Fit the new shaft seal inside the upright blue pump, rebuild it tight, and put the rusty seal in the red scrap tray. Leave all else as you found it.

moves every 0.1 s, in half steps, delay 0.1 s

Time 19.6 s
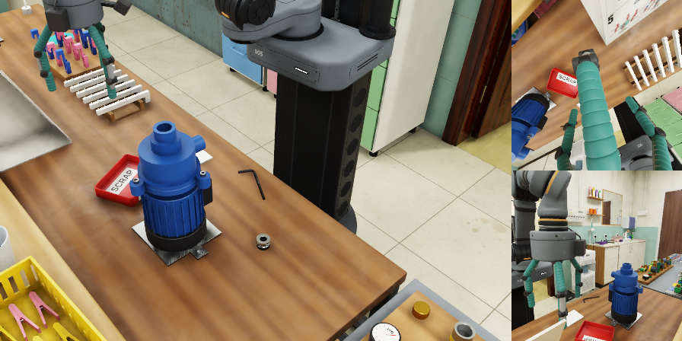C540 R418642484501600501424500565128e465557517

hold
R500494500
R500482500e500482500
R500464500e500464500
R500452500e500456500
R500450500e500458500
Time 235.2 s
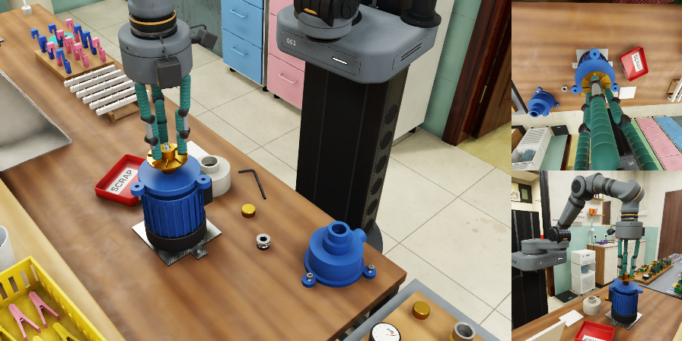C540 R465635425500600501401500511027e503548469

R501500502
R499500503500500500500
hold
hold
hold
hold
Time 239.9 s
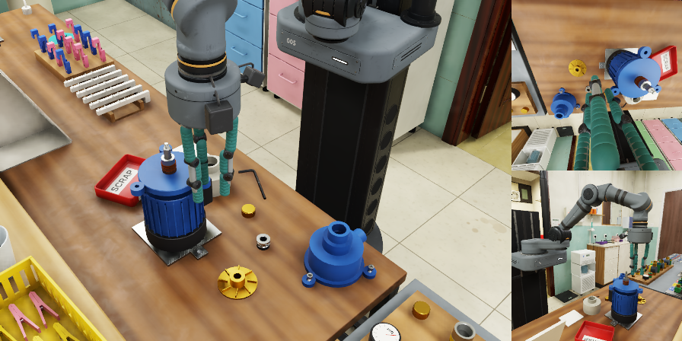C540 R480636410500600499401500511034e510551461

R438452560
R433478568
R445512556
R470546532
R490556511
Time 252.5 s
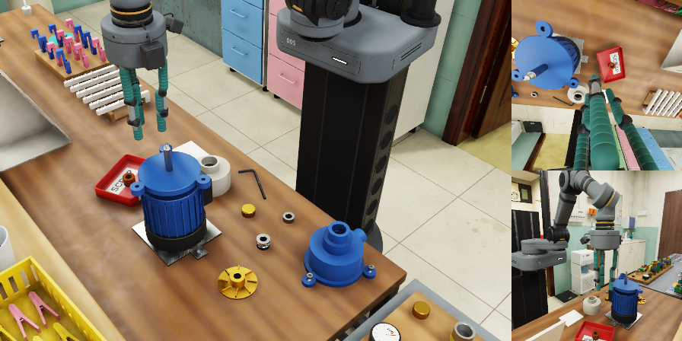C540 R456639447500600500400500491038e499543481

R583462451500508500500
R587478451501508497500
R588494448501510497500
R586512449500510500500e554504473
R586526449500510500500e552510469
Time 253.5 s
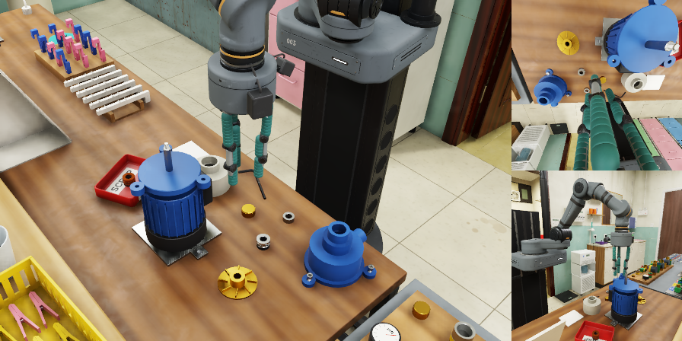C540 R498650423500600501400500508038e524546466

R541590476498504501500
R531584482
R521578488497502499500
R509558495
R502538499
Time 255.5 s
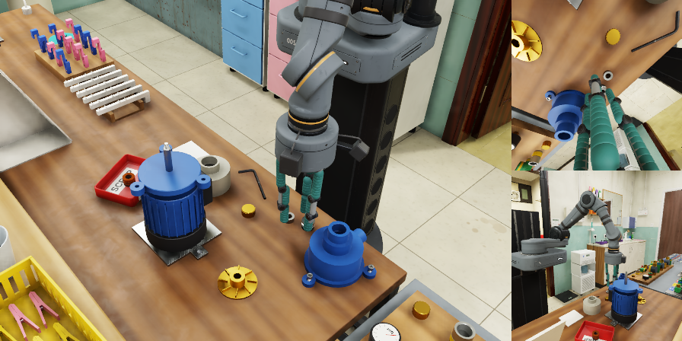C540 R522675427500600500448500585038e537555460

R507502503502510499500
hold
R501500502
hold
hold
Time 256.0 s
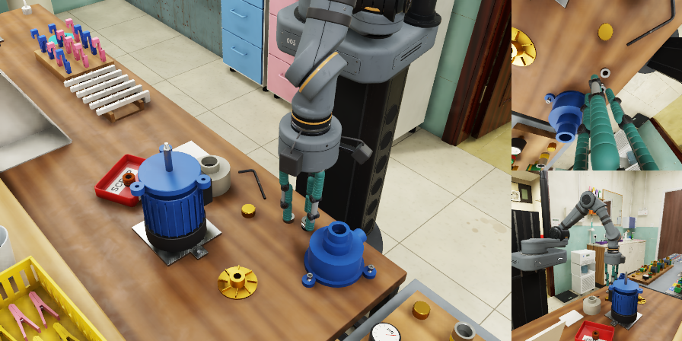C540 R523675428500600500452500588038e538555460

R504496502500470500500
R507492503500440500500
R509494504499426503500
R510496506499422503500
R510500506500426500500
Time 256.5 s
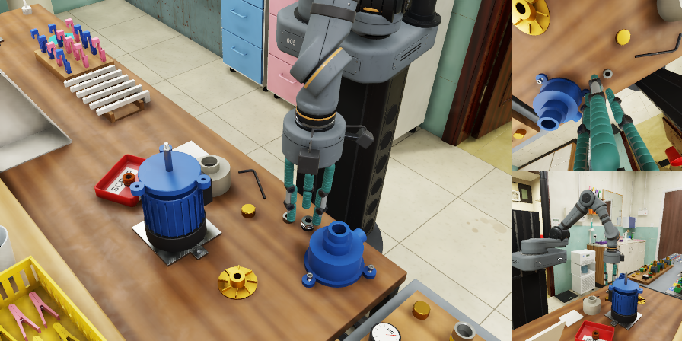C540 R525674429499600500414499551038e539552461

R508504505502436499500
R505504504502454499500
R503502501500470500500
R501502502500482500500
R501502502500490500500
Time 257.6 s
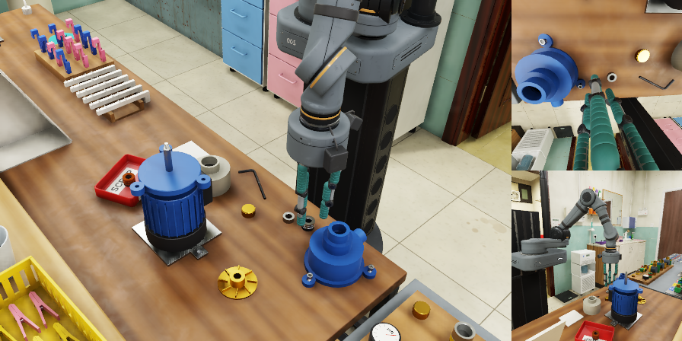C540 R526675430500600500401500511038e538552460

R501522497
R501526497
R500522500
R500512500
hold
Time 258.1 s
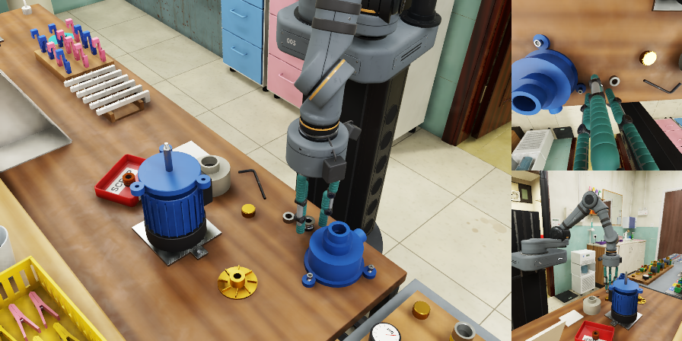C540 R526680430500600500401500511038e537555457

R500500500
R500500500500500500480
hold
hold
hold
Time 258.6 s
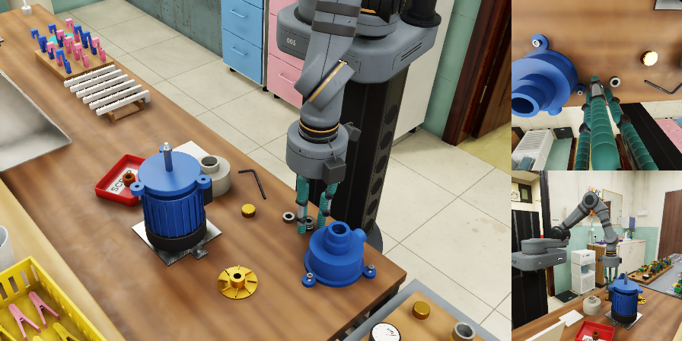C540 R526680430500600500401500511023e537555457

hold
hold
hold
hold
R498472501
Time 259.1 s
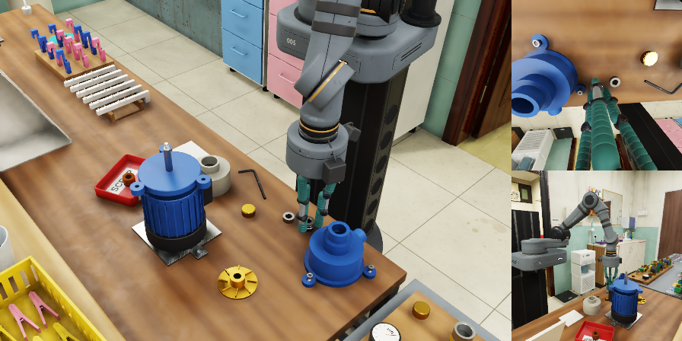C540 R526680430500600500401500511023e537555457

R493444500
R478432502
R460432498
R441434495
R427432494
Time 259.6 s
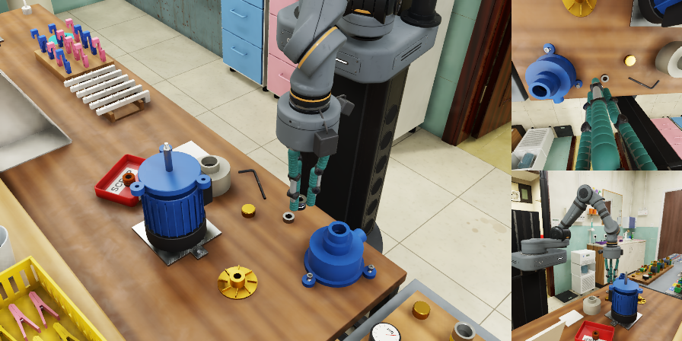C540 R518663429499600499401499511023e535546466

R423434495
R421434496
R421434496
R420432494
R421434493
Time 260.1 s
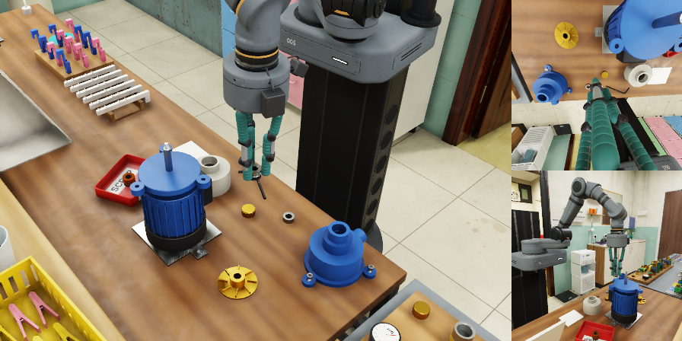C540 R496644428500600500401500511023e524542471

R421434493e461504505
R423436495
R421438496
R418450495
R423468495
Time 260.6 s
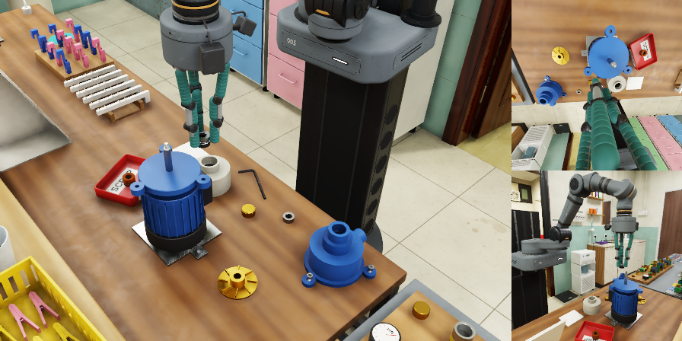C540 R475627426500600500401500511023e511544472

R440488496
R460502496
R477508497
R489508497
hold
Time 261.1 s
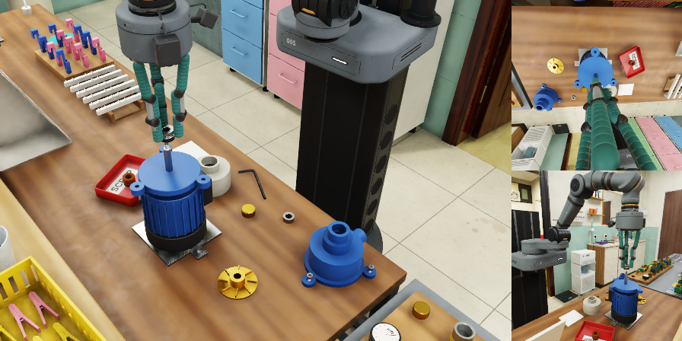C540 R465627425500600500401500511023e503547470

hold
hold
R500502500
R500506500
R500508500
R500510500
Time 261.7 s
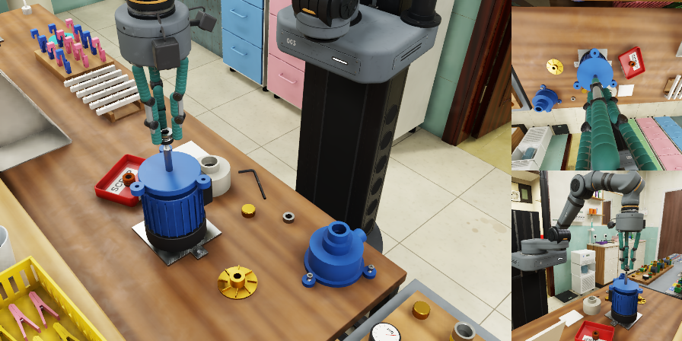C540 R465628425500600500401500511023e503547470

R500512500
R500512500
R500510500
R500510500
R500510500
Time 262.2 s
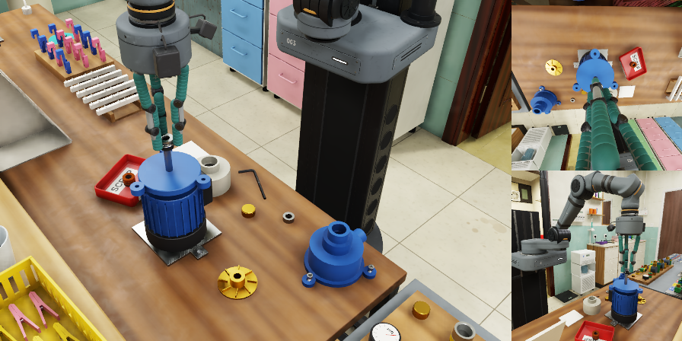C540 R465631425500600500401500511023e503548469

R500512500
R500512500
R500512500
R500510500
R500510500
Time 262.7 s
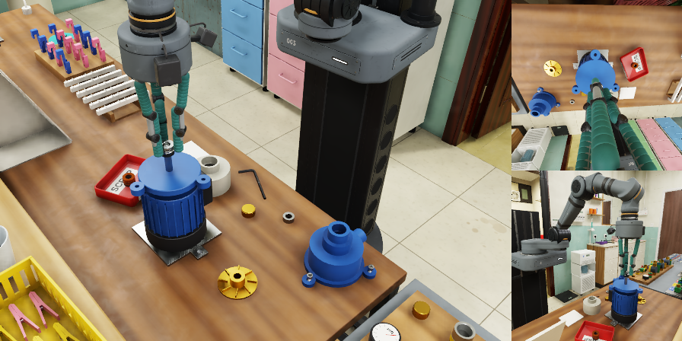C540 R465634425500600500401500511023e503548469

R500510500
R500512500
R500512500
R500510500
R500510500
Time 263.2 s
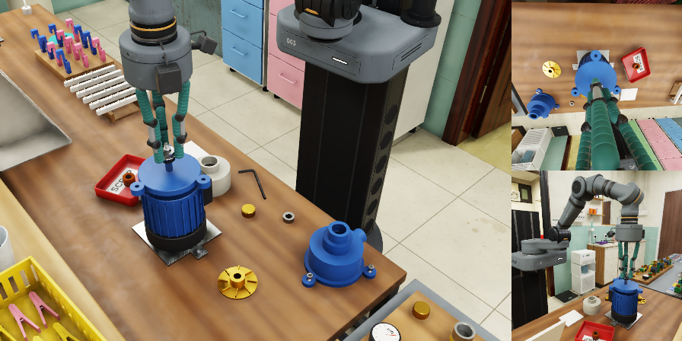C540 R465638425500600500401500511023e503549468

R500510500
R500512500
R500512500
R500512500
R500510500
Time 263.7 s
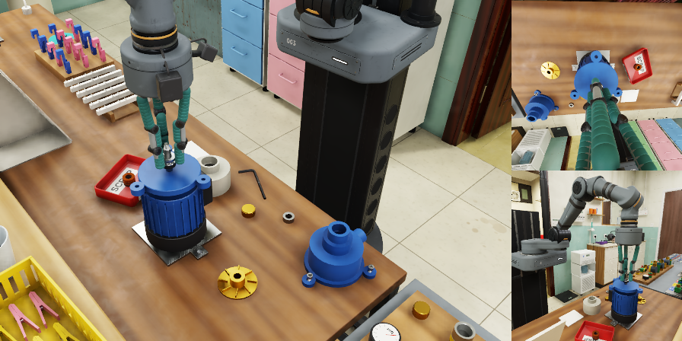C540 R465641425500600500401500511023e503550467

R500510500
R500510500
R498512501
R498512501
R500500500
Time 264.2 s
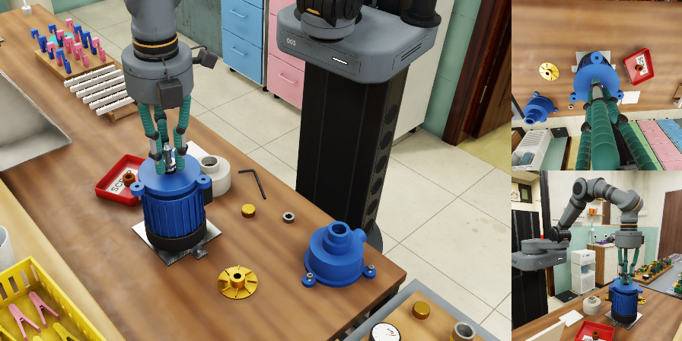C540 R465643425500600499401500511023e502550467

hold
hold
hold
hold
hold
R500500500500500500515
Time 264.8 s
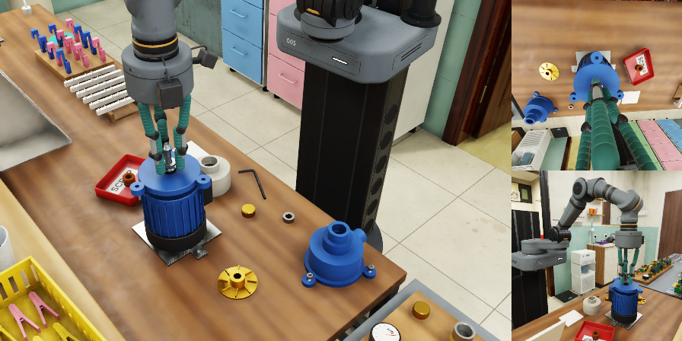C540 R465643425500600500401500511023e502550467

hold
hold
hold
R500500500500500500482
R500478500
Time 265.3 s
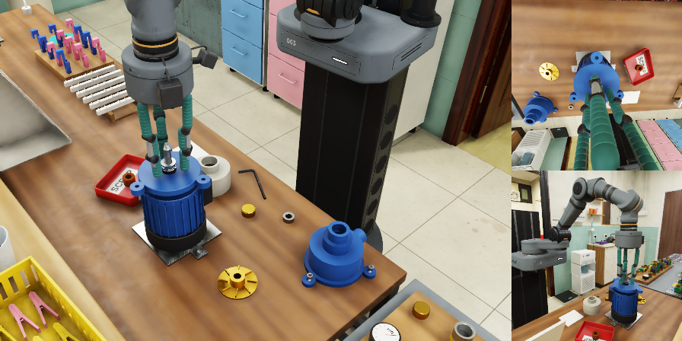C540 R465643425500600500401500511036e502550467

R500450500
R505434501500500500504
R515432502
R542454508
R575486513
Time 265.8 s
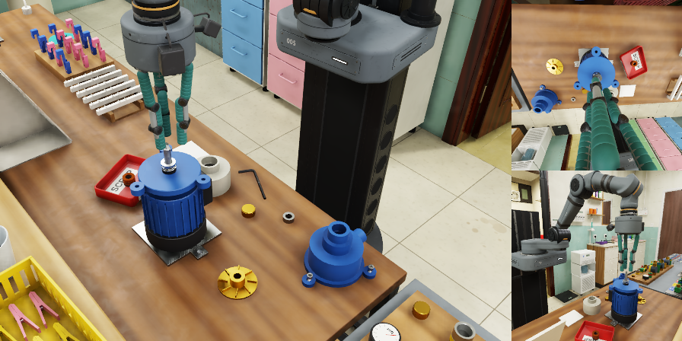C540 R469628426500600499401500511033e507545471

R594524517
R591552516
R581570515
R575578513
R575580513
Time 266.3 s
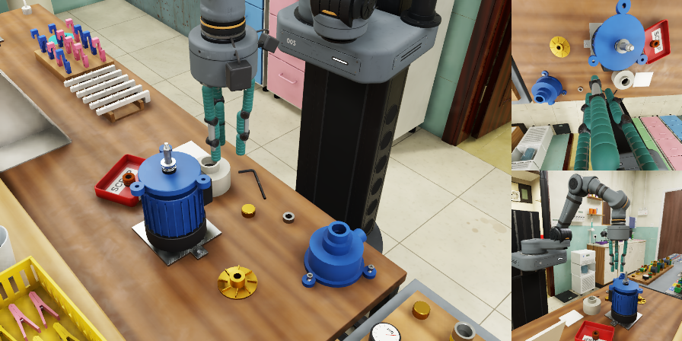C540 R493643430500600500401500511034e523541473

R575578513
R574578514
R573578513
R565580512
R554580510e519534465
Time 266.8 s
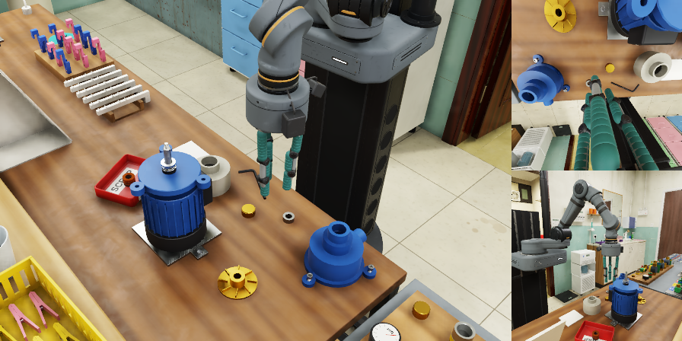C540 R513665434500600500401500511034e530545467

R532568507e510536471
R511550503
R500530500
R499518498
R500508500
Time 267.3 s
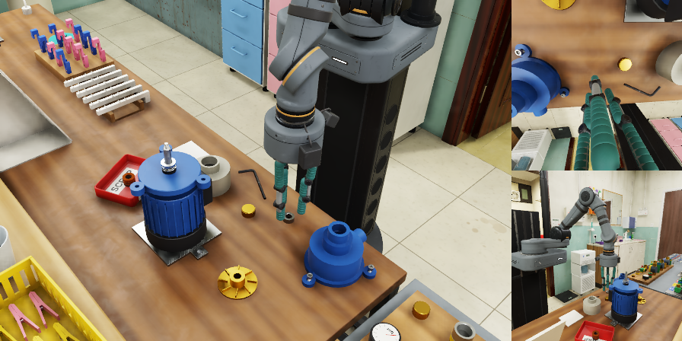C540 R517678435500600500401500511034e531552461

hold
R500500500
hold
hold
R501508497
R502518496500500500481
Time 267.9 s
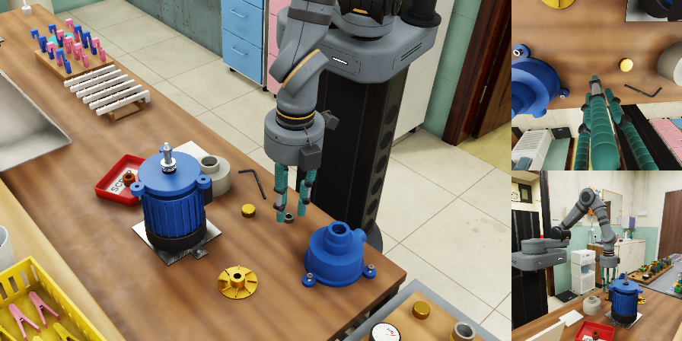C540 R517679435500600500401500511034e530553460

R502516496
hold
hold
hold
hold
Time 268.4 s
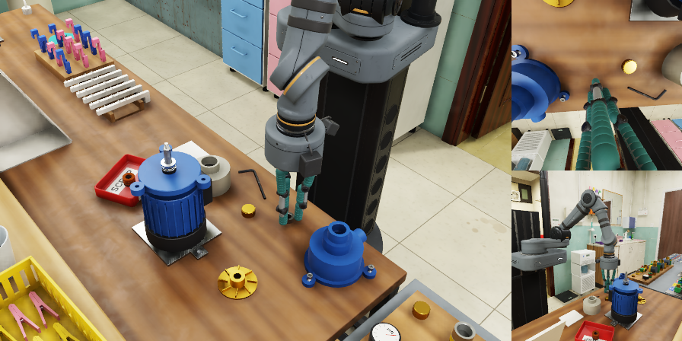C540 R517681434500600500401500511020e530555459

hold
hold
R498472501
R493442500
R477426497
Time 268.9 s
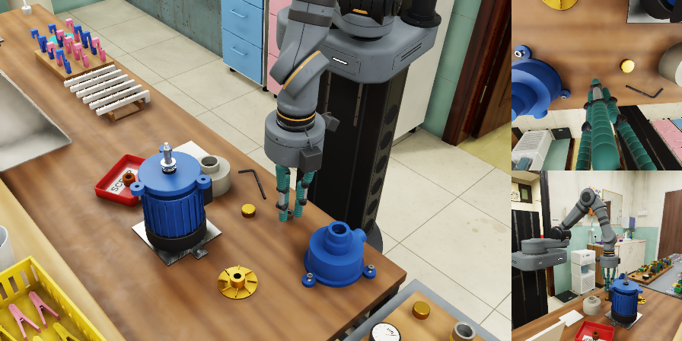C540 R517675434500600499401500511020e531550462

R458424492
R440422489502500499500
R430424488
R426424488
R425422487
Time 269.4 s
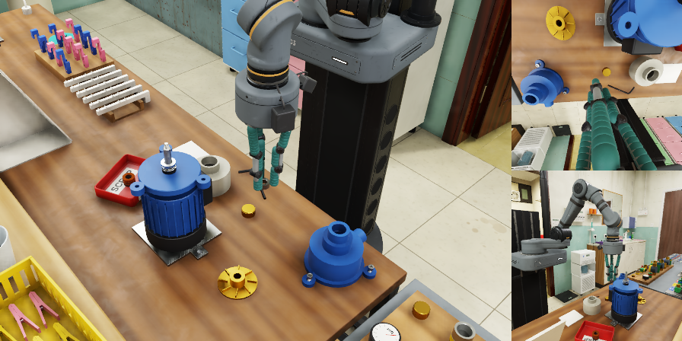C540 R501653431500600500401500511020e526543471

R425422487
R423422488
R425424487
R425426487
R420440487
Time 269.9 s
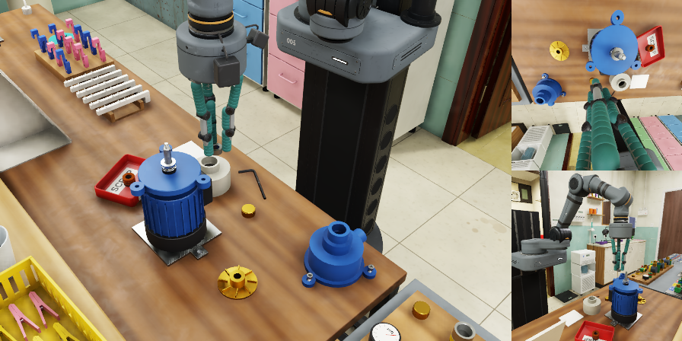C540 R480632428500600500401500511020e515542473

R420458487
R435482488
R455500492
R475508496
R487508498
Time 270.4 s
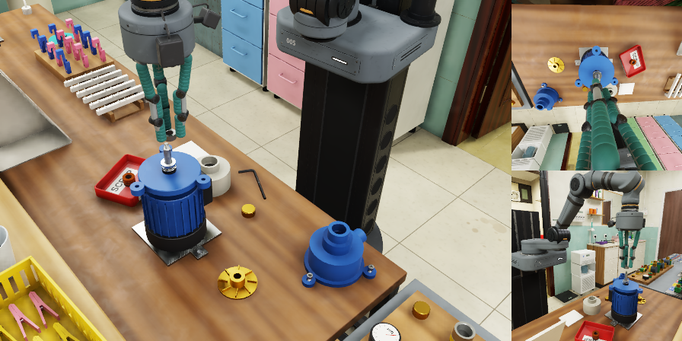C540 R466627425500600500401500511020e503546470

hold
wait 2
R500500500
R500502500
R500506500
R500510500
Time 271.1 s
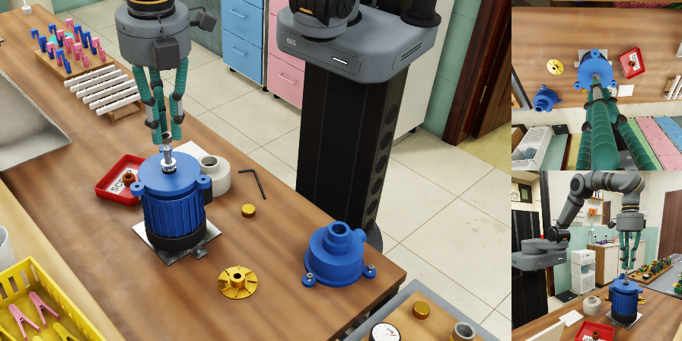C540 R465628425500600500401500511020e503547470

R500510500
R500510500
R498510501
R501510502
R500510500
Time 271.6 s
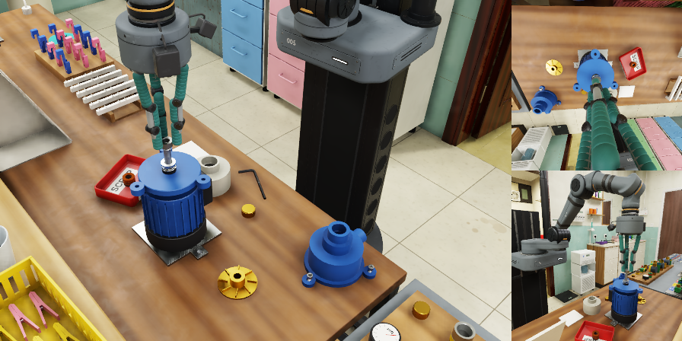C540 R465631425500600500401500511020e503547469

R500512500
R500512500
R500512500
R500510500
R500510500
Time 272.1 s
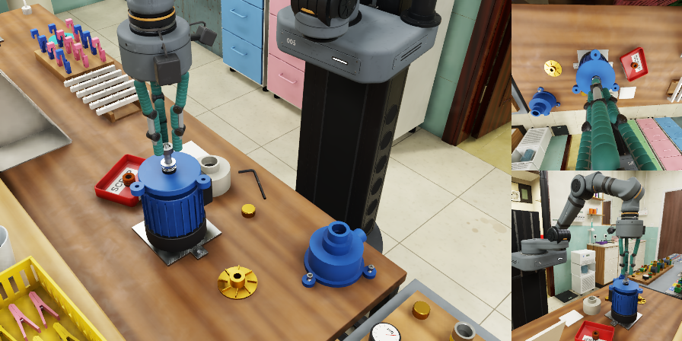C540 R465634425500600500401500511020e503548469

R500512500
R500512500
R498510501
R498510501
R500512500
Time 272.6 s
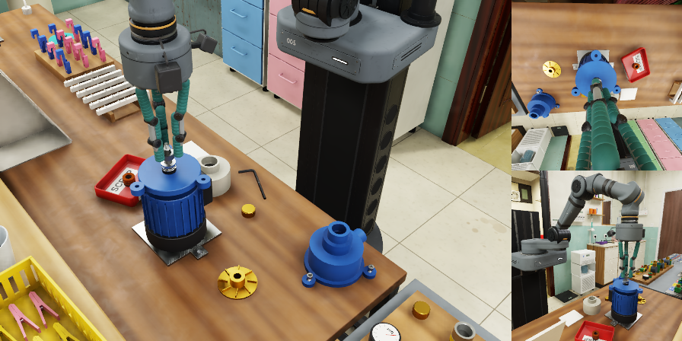C540 R465637425500600500401500511020e502548468

R500512500
R500510500
R500510500
R500510500
R500500500
